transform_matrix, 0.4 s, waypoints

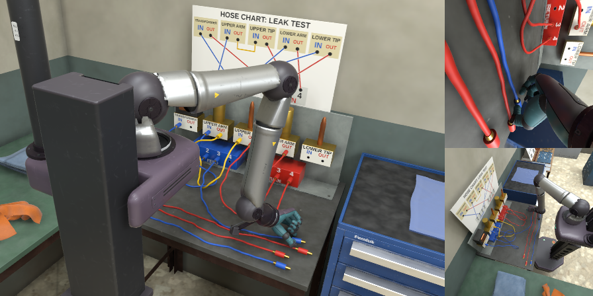R 389 -311 5, 9 -74 -66, 97 20 -10, 14, tips 17 26 106, 17 68 108, 6 43 74, -10 40 67, -21 39 59. Base. Camera -553 -469 802, 80 36 -47, 44 -90 5
matrix: -0.206 0.974 0.090 0.389 0.639 0.204 -0.742 -0.311 -0.741 -0.095 -0.665 0.005; gripper: 0.014; thumb: 0.017 0.026 0.106; index: 0.017 0.068 0.108; middle: 0.006 0.043 0.074; ring: -0.010 0.040 0.067; little: -0.021 0.039 0.059
base: 0.000 0.000 0.000

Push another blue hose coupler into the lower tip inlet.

matrix: -0.238 0.957 0.164 0.397 0.623 0.280 -0.731 -0.308 -0.745 -0.072 -0.663 0.003; gripper: 0.015; ring: -0.010 0.040 0.066
